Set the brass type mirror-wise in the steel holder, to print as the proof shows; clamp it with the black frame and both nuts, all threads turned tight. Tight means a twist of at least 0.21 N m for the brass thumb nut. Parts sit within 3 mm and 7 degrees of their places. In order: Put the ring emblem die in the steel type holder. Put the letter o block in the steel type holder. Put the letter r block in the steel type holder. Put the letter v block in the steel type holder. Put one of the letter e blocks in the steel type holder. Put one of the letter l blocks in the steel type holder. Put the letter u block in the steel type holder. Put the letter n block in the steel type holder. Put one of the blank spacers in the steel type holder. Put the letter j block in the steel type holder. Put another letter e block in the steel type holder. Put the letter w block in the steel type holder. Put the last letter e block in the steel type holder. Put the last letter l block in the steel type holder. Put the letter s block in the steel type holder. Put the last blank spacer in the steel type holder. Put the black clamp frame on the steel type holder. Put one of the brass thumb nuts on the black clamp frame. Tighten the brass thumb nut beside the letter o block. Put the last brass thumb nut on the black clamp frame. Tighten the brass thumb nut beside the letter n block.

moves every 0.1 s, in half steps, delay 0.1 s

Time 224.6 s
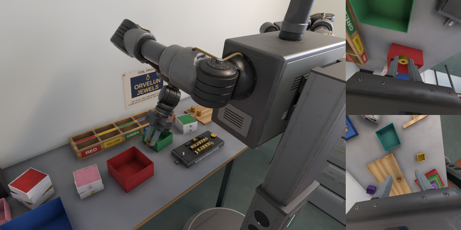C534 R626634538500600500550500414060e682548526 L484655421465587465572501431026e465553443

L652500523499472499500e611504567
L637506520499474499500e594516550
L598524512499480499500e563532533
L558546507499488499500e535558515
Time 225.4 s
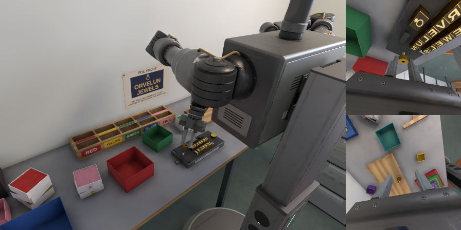C534 R625634538500600500550500414060e682548526 L521664426475586456587500450026e491565458

hold
hold
hold
L499500496
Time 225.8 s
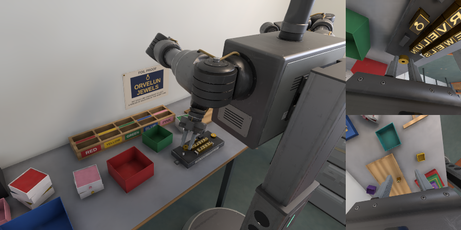C534 R626634538500600500550500414060e682548526 L521665426475587457587500450026e491566458

L497502492
L491502483
L488504477
L489502480
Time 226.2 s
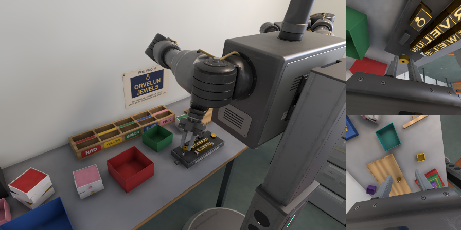C534 R626634539500600500550500414060e682548526 L519666424475587457587500450026e490567457

L491502486
L494504494
L499506499
L500508500
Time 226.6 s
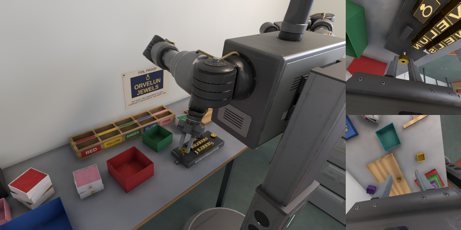C534 R626634538500600500550500414060e682548526 L518666422475587457587500450026e488568457

L500508500
L500510500
L500510500
hold
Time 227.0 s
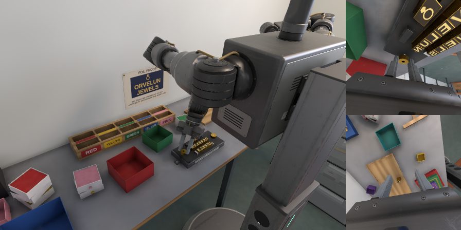C534 R626634538500600500550500414060e682548526 L518668422475587457587500450026e489570457

L501504499
hold
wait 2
L499502499500548500500
L497502500500596500500
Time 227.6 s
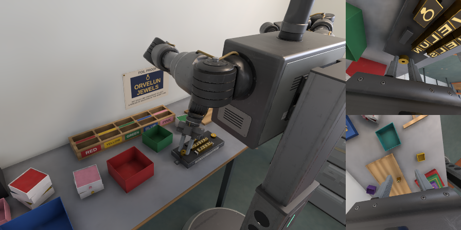C534 R626634538500600500550500414060e682548526 L518669422475587457586500449026e491571458

L497502500500630500500e652522540
L496502501500622500500e622542522
L496502501499582499500
L496502501499538499500
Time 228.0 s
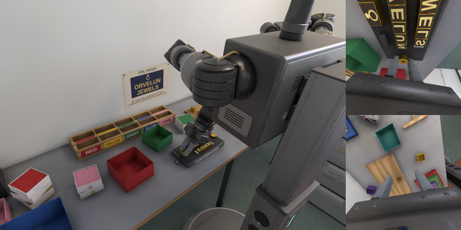C534 R626634539500600500550500414060e682548526 L518669422453587483534500406026e511574463

hold
hold
hold
L500500500500500500500
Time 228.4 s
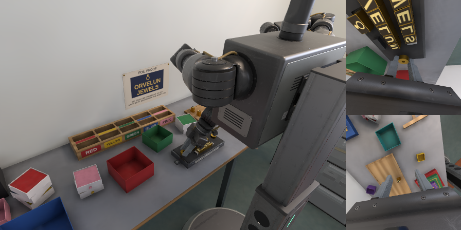C534 R626634538500600500550500414060e682548526 L518669422451587491518500402026e515577463

hold
hold
hold
hold
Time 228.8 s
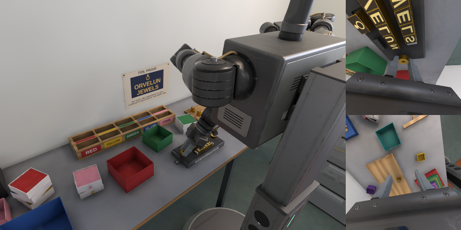C534 R626634538500600500550500414060e682548526 L518669422451587491518500402026e516577463

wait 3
L500500500500500500510
L500500500500500500507
hold
hold
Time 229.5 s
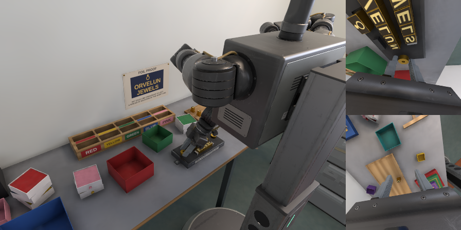C534 R626634538500600500550500414060e682548526 L518669422451587491518500402036e516577463

hold
L500502500501500496500
L499504499503500486500
L499506499505500466500
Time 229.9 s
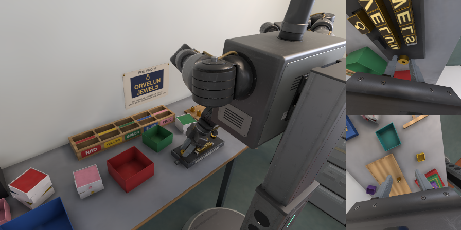C534 R626634538500600500550500414060e682548526 L518669423452588491518500402033e515577463

L500506500508500449500e350476467
L500506500509500439500
L503504500511500441500
L501500501510500456500
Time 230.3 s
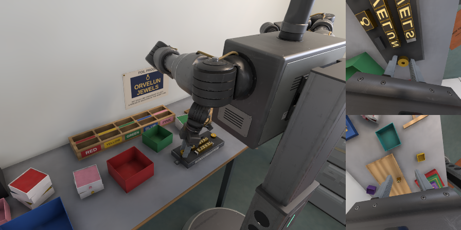C534 R626634539500600500550500414060e682548526 L518670422483598496518499402033e491574457

L501498501507496473500
L504498501504472487500e449496464
L503498500501444496500
L501498501501424499500
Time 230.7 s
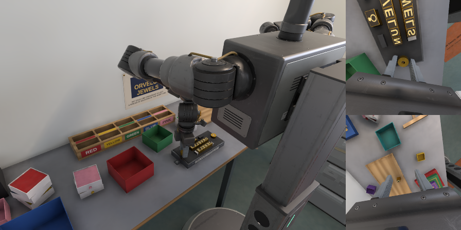C534 R626634538500600500550500414060e682548526 L519670423500600500535500406033e467574442

L500500500500426500488e494504497
L499500499500450500500
L499500499500478500500
hold
